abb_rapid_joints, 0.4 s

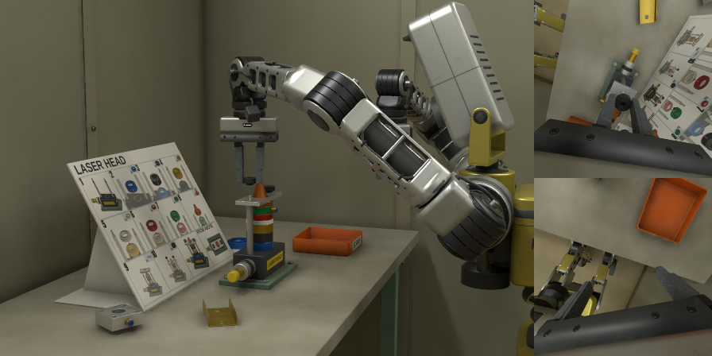R joints 125 56 -77 125 -47 110 48, 260 -200 193, 0 0 -100, 52 -86 0, 110. L joints 134 8 -120 59 137 -97 144, 492 65 219, 0 -1 -100, 98 20 0, 26. Torso joints 228. Base. Camera -50 1498 441, 33 -93 -14, -94 -33 0
T_ROB_R: MoveAbsJ [125.2,56.3,-77.2,125.3,-47.3,110.0,48.3], vmax, fine, tool0;
T_ROB_R: g_MoveTo 110.0;
T_ROB_L: MoveAbsJ [133.6,8.0,-119.7,58.8,137.3,-96.6,143.7], vmax, fine, tool0;
T_ROB_L: g_MoveTo 26.3;
Set_torso [227.7];
Set_base [0.0,0.0,0.0];

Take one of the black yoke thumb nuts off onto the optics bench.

T_ROB_R: MoveAbsJ [125.2,55.7,-77.6,124.7,-47.6,109.8,49.8], vmax, fine, tool0;
T_ROB_R: g_MoveTo 71.0;
T_ROB_L: MoveAbsJ [135.2,13.2,-118.5,66.4,135.8,-95.6,139.5], vmax, fine, tool0;
T_ROB_L: g_MoveTo 0.0;
